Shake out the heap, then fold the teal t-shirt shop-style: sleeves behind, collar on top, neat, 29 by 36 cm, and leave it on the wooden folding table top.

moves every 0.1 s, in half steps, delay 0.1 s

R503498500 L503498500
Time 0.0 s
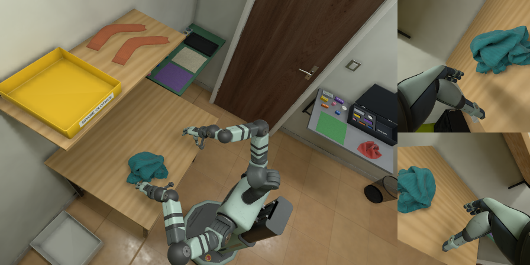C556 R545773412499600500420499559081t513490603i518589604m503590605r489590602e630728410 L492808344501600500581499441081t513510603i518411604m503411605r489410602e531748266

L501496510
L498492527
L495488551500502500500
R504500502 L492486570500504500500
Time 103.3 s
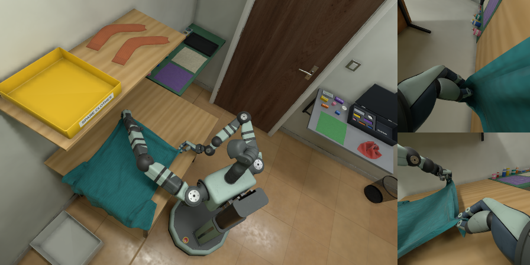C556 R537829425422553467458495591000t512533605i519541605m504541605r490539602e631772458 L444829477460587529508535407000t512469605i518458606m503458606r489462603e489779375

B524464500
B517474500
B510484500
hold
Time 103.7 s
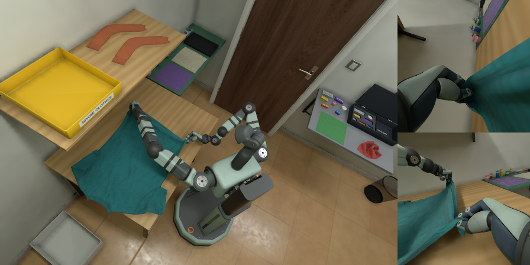C556 R547829443422553467458495591000t512533605i519541605m504541605r490539602e641772475 L453829494460587529508535407000t512469605i518458606m503458606r489462603e498778392

hold
hold
hold
hold
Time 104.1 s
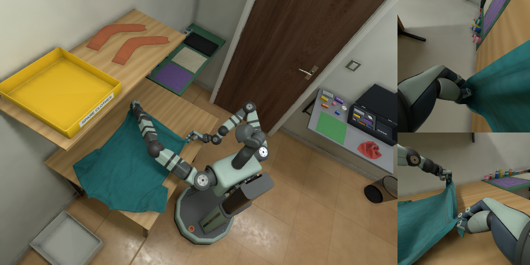C556 R547829443422553467458495591000t512533605i519541605m504541605r490539602e641772477 L454829494460587530508536407000t512469605i518458606m503458606r489462603e499778393

hold
hold
hold
L503498497
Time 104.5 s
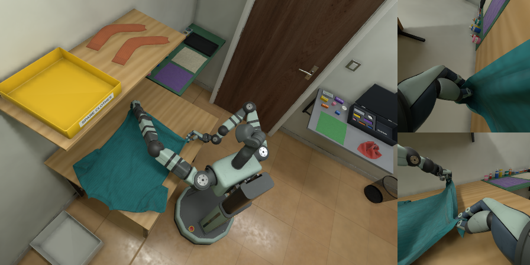C556 R547829444422553467459495591000t512533605i519541605m504541605r490539602e641772477 L454829495460587529508535407000t512469605i518458606m503458606r489462603e499779393

hold
R503498500
hold
hold
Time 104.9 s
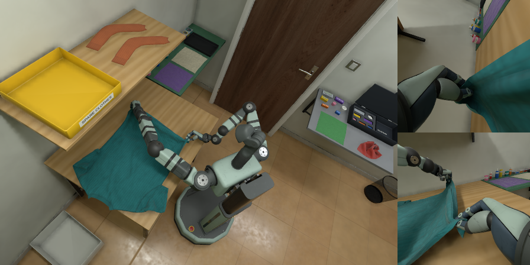C556 R547829444422553467458495591000t512533605i519541605m504541605r490539602e641772477 L454829495460587529508535407000t512469605i518458606m503458606r489462603e499779393

hold
B502497500
B508487500
B517473500
B525461500
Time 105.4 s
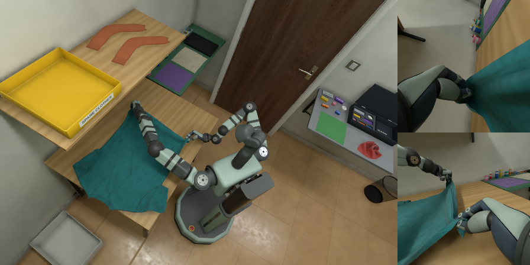C556 R548829445422553467458495591000t512533605i519541605m504541605r490539602e643772479 L455829496461587530509536407000t512469605i518458606m503458606r489462603e500779395

B529455500
B528455500
B524462500
B517473501
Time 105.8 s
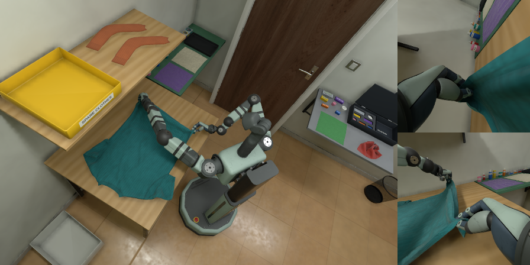C556 R559830465422553467459496591000t512533605i519541605m504541605r490539602e654772497 L466830517460587529508535407000t512469605i518458606m503458606r489462603e511779414

B508487501
hold
hold
hold
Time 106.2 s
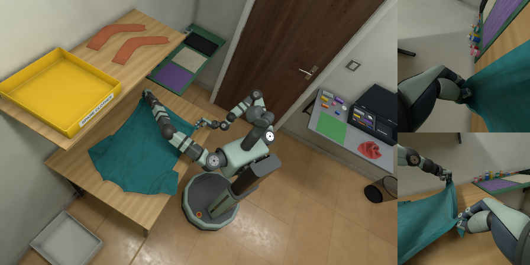C556 R563829472422553467458495591000t512533605i519541605m504541605r490539602e657772505 L470829523460587529509535407000t512469605i518458606m503458606r489462603e514778420

hold
hold
hold
hold
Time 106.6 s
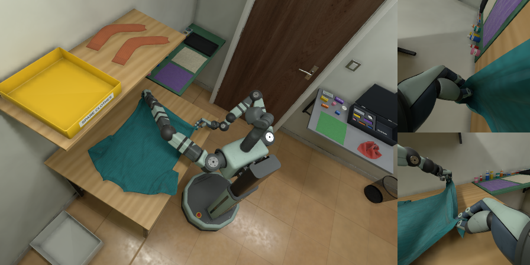C556 R563829471422553467458495591000t512533605i519541605m504541605r490539602e657772504 L470829523460587529508535407000t512469605i518458606m503458606r489462603e514779421

hold
R501498499 L503498497
R504502502 L504502502499500501500
R507508505500502497500 L505508506497498503500
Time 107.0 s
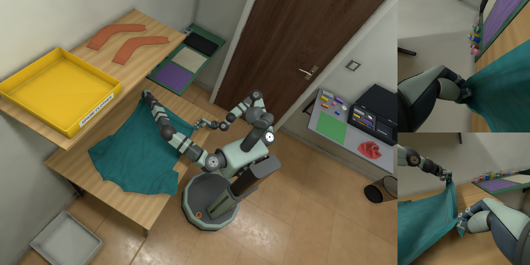C556 R563829471422553467458495591000t512533605i519541605m504541605r490539602e657772505 L470829522460587529509535407000t512469605i518458606m503458606r489462603e514779421

R508516509500504494500 L510518510494498503500
R511526512500504492500 L511526515490496504500
R512534513502504490500 L515534519488496505500
R512534516502506490500 L515534522488496505500
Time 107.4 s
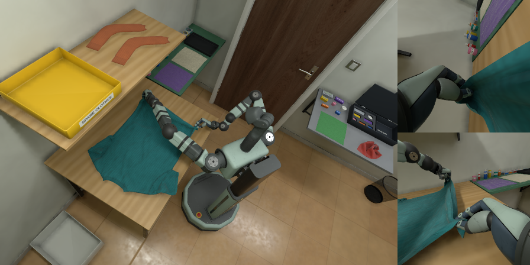C556 R564833473423556469460496592000t512533605i519541605m504541605r490539602e657772505 L470833524458587525510531406000t512469605i518458606m503458606r489462603e517780425

R512534516502506490500 L513534520488496505500
R512534516502506490500 L511534517488494505500
R514534515502504490500 L512536519488494505500
R514534515500504492500 L512536519488496505500
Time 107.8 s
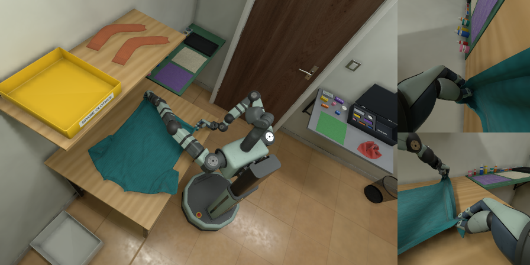C556 R566841477426562473464498593000t512533605i519542605m504541605r490539602e655774505 L473841529455588516512523403000t512468605i518458606m503458606r489462603e524785434

R511532515500506492500 L509536513488496505500
R508524512502504493500 L507530507493496504500e565568546
R507514505500502494500 L511512506496498504500e555556533
hold
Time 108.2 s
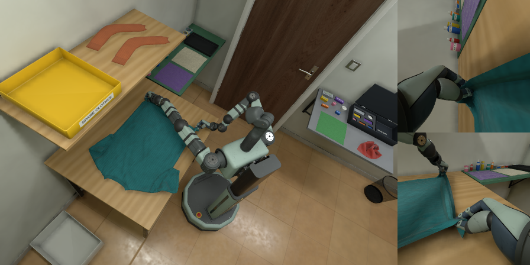C556 R568848481429566475467499594000t512533605i519542605m504541605r490539602e654777505 L474849532452587507514516402000t512468605i518458606m503458606r489462603e536796445

hold
R501498499 L502496493
hold
hold
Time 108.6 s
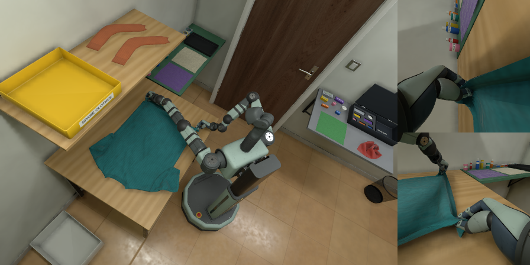C556 R568849481430567476467500594000t512534605i519542605m504541605r490538602e654777505 L475849533451587507514516402000t512468605i518458606m503458606r489462603e539800447

hold
hold
R503498500 L505502493
R504498504501500501500t504528485i497484491m500494496r499504501 L507506493t504470484i498517491m501507494r500496500e496496498
Rt502506496i499503500m499508500r498514501 Lt502492496i500499499m500491500r499486501e493492495
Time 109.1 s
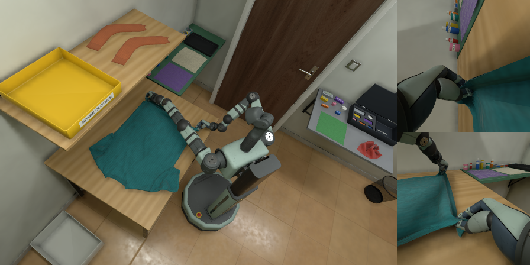C556 R568849481430567475467500594000t512534605i519542605m504541605r490538602e654777505 L475849533451587507514516402000t512468605i518458606m503458606r489462603e539800447

Rt501485500i500517501m499522501r499522501 Lt500514500i500481500m500482500r498477501
Rt500478500i499523500m500519501r499522500 Lt500520500i500478500m500478500r500480500
Rt500475500i499521498m500514500r499521500 Lt501523500i499479499m501483498r501488499
Rt500487500i499512499m500509500r501515498 L504498496t500512500m500491499r502492499
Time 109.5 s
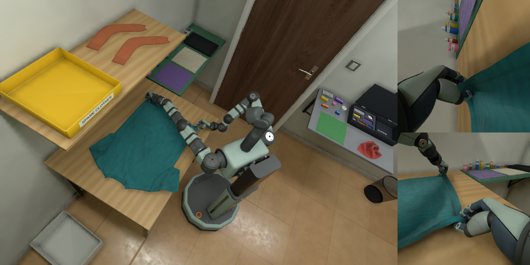C556 R569849482430567476467500594019t513525604i518555606m503558606r489555603e655777505 L475850533450587507514516402020t512476605i518444606m503443606r488442603e538798446

Rt500496500i500503500m500505500r502512498 Lt500504500i500497500
Rr502508498 Lt500499500r500496500
Rr500500501
R500498497r499496501 Lm500501500
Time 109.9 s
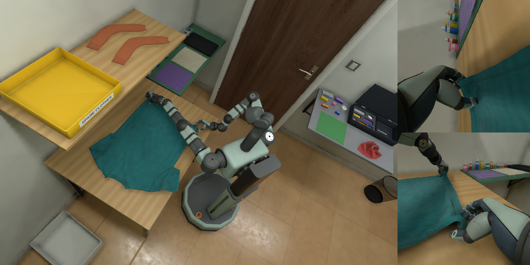C556 R569849482430567476467500594041t513512604i518566606m503566605r490571601e655777505 L475850534450587507514515402042t512488605i518434605m503434605r490435602e539799447

Rr499495501
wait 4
R501498499
hold
hold
R507482502t500499500i500501500m500501500 L507480493t500501500i500499500m500499500r500499500
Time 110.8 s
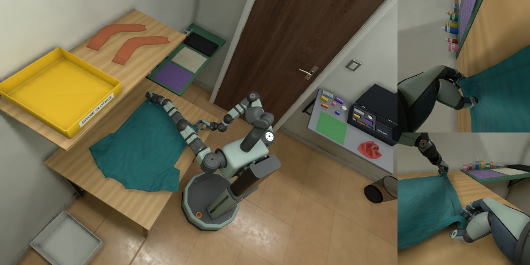C556 R569849482430567476467500594040t512513604i518566606m503566605r489567602e655777505 L475850533451587507514515402040t513487605i518434605m503435605r489434602e539799447

R513464505i500502500m500502500r500501500 L512458492t500502500m500498500
R521446514503500497500t500497500i500503500m500503500r500503500e531456496 L516434482503500497500t500504500i500497500m500496500r500497500e459406470
R529436525505500493500t500499500i500501500m500501500r500501500e543444490 L518428470503498494500t500501500i500499500m500499500r500499500e460404460
R534432537508500488500t500496500i500504500m500504500r500504500 L514430457503498492500t500504500i500496500m500496500r500496500
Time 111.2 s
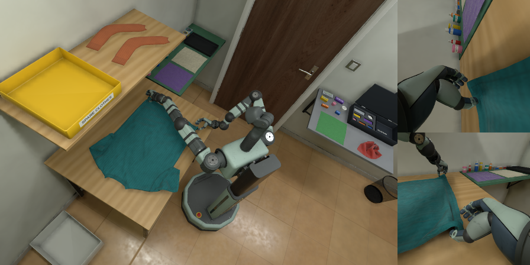C556 R571843484430567476467499594043t512512604i518567606m503567605r489568602e659772505 L477843533451587507514516402043t513488605i518433605m503433605r489433602e533786443

R536436548512500483500t500499500i500501500m500501500r500501500 L515438451505498487500t500501500i500498500m500499500r500498500
R538442555515500481500t500496500i500504500m500504500r500504500 L510442447506498486500t500505500i500495500m500496500r500495500
R539444557515498481500t500499500i500501500m500501500r500501500 L513444444506496486500t500501500i500499500m500499500r500499500
R545452557515498481500t500495500i500504500m500504500r500504500 L520452446506496486500t500504500i500496500m500496500r500496500
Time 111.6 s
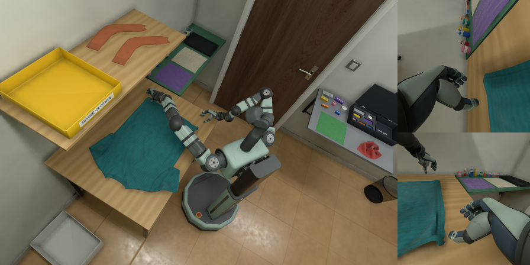C556 R579829494438576482467496594048t512509604i518570606m503570605r489570602e670758500 L479829523458590510518519403048t512491605i518430606m503430605r489430602e524769430

R552460559515496481500t500498500i500501500m500501500r500501500 L527460447503496486500t500502500i500499500m500498500r500499500
R559470560515494481500t500495500i500504500m500504500r500504500 L532468449503496486500t500505500i500495500m500495500r500495500
R562476557515494481500t500499500i500502500m500502500r500501500e568508491 L537476452503494486500t500502500i500499500m500499500r500499500
R564478558515494481500t500496500i500505500m500505500r500505500 L541480451503494483500t500504500i500496500m500496500r500496500
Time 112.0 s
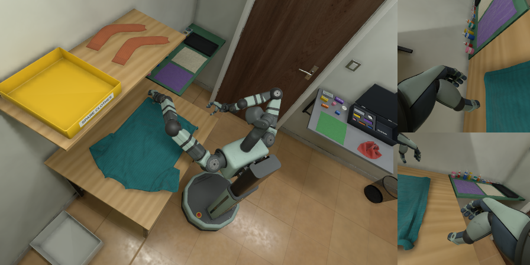C556 R589821506450586488463491593054t512506604i518573606m503573605r489573602e684753496 L484821512467593512523520405055t512495605i518427606m503427605r489426603e519760416

R564478558515494481500t500499500i500502500m500502500r500502500 L541478451503494483500t500502500i500498500m500498500r500498500e483490450
R564478558515494481500t500495500i500504500m500504500r500505500 L540478449502494485500t500505500i500495500m500495500r500495500
R562480555513492482500t500498500i500501500m500501500r500501500 L540480449503494486500t500502500i500498500m500498500r500498500
R564480558515492481500t500495500i500504500m500505500r500504500 L541480451503494486500t500505500i500496500m501496500r500495500
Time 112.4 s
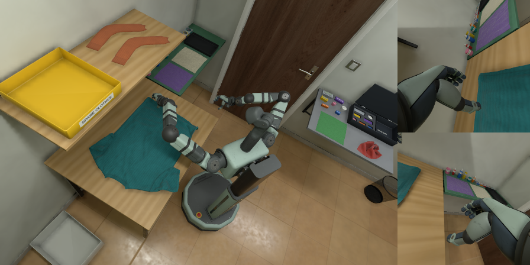C556 R603817519462593496458487590061t512503604i518577606m503577606r489577602e697755493 L493817502477596513529520406063t512498605i518423606m503423605r489423603e515757405

R564480558516494482500t500498500i500502500m500502500r500502500 L541480451502494485500t500502500r500498500
R564478558516494482500t500495500i500505500m500505500r500505500 L540478449503494483500t500505500i500495500m500495500r500495499
R562480555513494482500t501498500i499502499m500502499r500502500 L539480450503494486500t500502500i500498500m500498500r500498499
R549484544510494485500t501495500i499504500m500505500r500505500 L533484459502496487500t500505500i500496500m500495500r501495500
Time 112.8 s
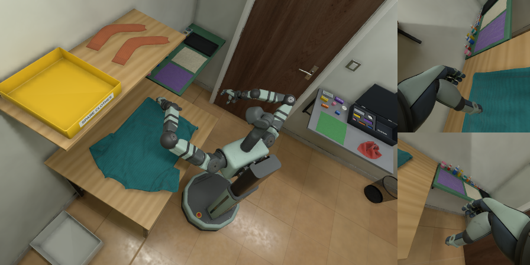C556 R618813532475597504451483586070t512498604i518581606m503580606r489581602e707757490 L502813492487598515536519408071t512503605i518418606m504419605r489418603e514755394

R537490531509496489500t500494499i500506499m500507500r500507500 L524488473502496490500t501506499i500494499m500493500r501493500
R521494516t500493499i500507499m500507500r500507500 L512494486
R507496505 L505498493
hold
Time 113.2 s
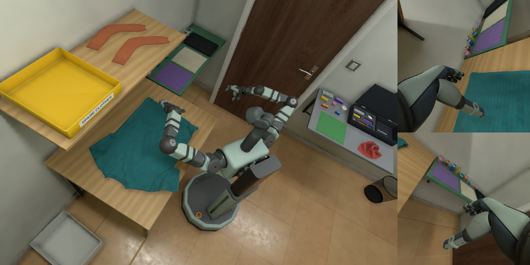C556 R626810539483598510447482583081t512492604i518588605m503588605r489588602e710758488 L507810486493598517539518410081t513509604i518412605m503412605r490411602e513755388

Lt500501500
hold
hold
L500498500
hold
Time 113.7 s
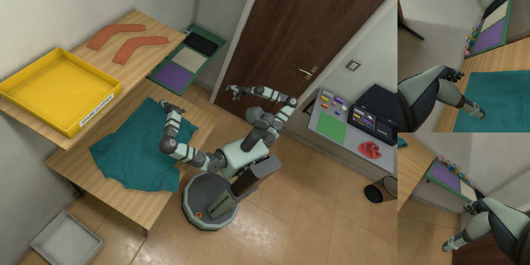C556 R626810539483598510447482583081t513489603i517588605m503589605r489590602e710758488 L507810485493598516539518410081t513511603i518412605m503411605r490410602e513755388

L500498500
hold
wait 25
B499501504
B495501514
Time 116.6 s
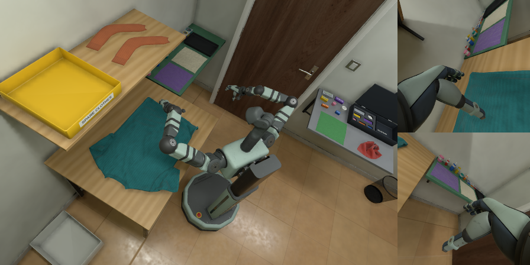C556 R626810539483598510447482583081t513489603i517588605m503589605r489590602e710758488 L507810486493598516539518410081t513511603i518412605m503411605r490410602e513755388

B490502528
R500496494501500499500 B485503542
B481505554
B478505563
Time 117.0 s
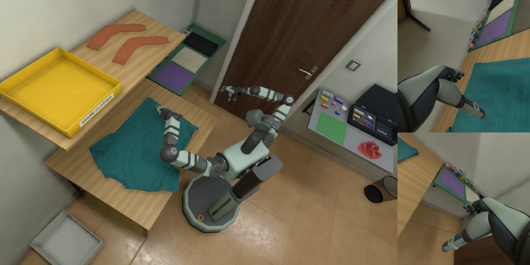C556 R614810534482598508439483578081t513489603i517588605m503589605r489590602e704758490 L500810469492598515548517414081t513511603i518412605m503411605r490410602e515755375

B476505569
B474505574
B474505575
B474505575
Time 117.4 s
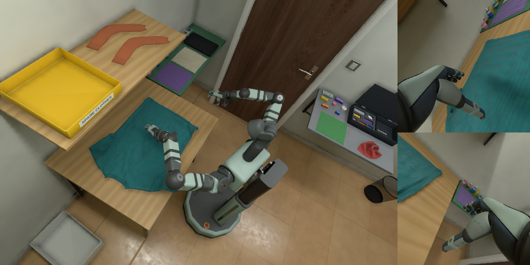C556 R588810516481598505425483563081t513489603i517588605m503589605r489590602e686758492 L491810430489598514565518426081t513511603i518412605m503411605r490410602e524755342

B476505569
B478505562
B482504552
B486503541
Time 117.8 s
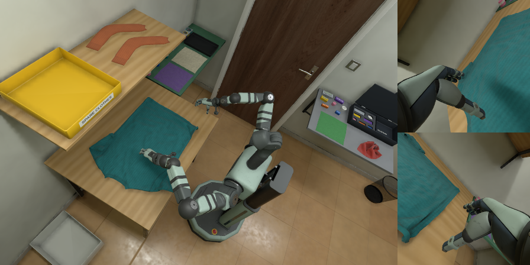C556 R568810495481598501414483547081t513489603i517588605m503589605r489590602e668758491 L490810391486598511578518440081t513511603i518412605m503411605r490410602e541755311

B491502527
B496501513
hold
hold
